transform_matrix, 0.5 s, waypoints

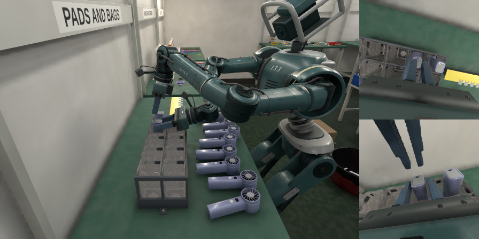R 586 160 958, 97 0 -25, 0 -100 0, 41. L 592 158 1019, 27 0 -96, 0 -100 0, 13. Base. Camera 483 903 1351, 2 -89 -45, -100 -1 -2
right matrix: 0.252 -0.002 0.968 0.586 0.001 -1.000 -0.002 0.160 0.968 0.002 -0.252 0.958; gripper: 0.041
left matrix: 0.963 0.003 0.270 0.592 0.002 -1.000 0.003 0.158 0.270 -0.002 -0.963 1.019; gripper: 0.013
base: 0.000 0.000 0.000

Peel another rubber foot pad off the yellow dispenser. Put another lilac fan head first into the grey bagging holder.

right matrix: 0.251 -0.002 0.968 0.557 0.001 -1.000 -0.002 0.160 0.968 0.001 -0.251 0.967; gripper: 0.042
left matrix: 0.963 -0.007 0.269 0.592 -0.007 -1.000 0.000 0.158 0.269 -0.002 -0.963 1.019
base: -0.001 0.000 0.000
